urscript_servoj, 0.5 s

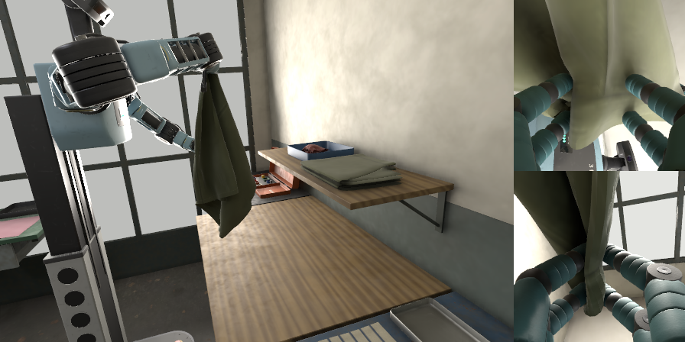R joints 88 72 -74 126 -11 33 32, 398 -45 710, 9 100 0, -98 9 17, 0, tips 20 -8 132, 19 8 133, -19 1 130, -19 -13 131. L joints 39 37 -68 72 -6 81 -81, 417 42 420, -23 -89 38, 67 14 73, 41, tips 18 29 131, 19 -29 131, -19 -29 131, -19 29 131. Torso joints 895. Base. Camera 297 -990 589, 24 94 -25, 96 -27 -8
servoj([1.5349, 1.2641, -1.2958, 2.1984, -0.1932, 0.5721, 0.5507]) # right
rq_move(255) # right
set_thumb([0.020, -0.008, 0.132]) # right
set_index([0.019, 0.008, 0.133]) # right
set_middle([-0.019, 0.001, 0.130]) # right
set_ring([-0.019, -0.013, 0.131]) # right
servoj([0.6783, 0.6393, -1.1898, 1.2645, -0.1133, 1.4154, -1.4061]) # left
rq_move(160) # left
set_thumb([0.018, 0.029, 0.131]) # left
set_index([0.019, -0.029, 0.131]) # left
set_middle([-0.019, -0.029, 0.131]) # left
set_ring([-0.019, 0.029, 0.131]) # left
set_torso([0.895])
set_base([0.000, 0.000, 0.0000])

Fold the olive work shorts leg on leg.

servoj([1.5345, 1.2643, -1.2946, 2.1991, -0.1923, 0.5715, 0.5486]) # right
set_thumb([0.019, 0.016, 0.118]) # right
set_index([0.019, -0.028, 0.108]) # right
set_middle([-0.019, -0.028, 0.109]) # right
set_ring([-0.019, 0.018, 0.112]) # right
servoj([0.6764, 0.6520, -1.1891, 1.2944, -0.1168, 1.3845, -1.4027]) # left
rq_move(199) # left
set_thumb([0.018, 0.019, 0.131]) # left
set_index([0.019, -0.020, 0.131]) # left
set_middle([-0.019, -0.020, 0.131]) # left
set_ring([-0.019, 0.020, 0.131]) # left
set_base([0.000, 0.000, 0.0001])
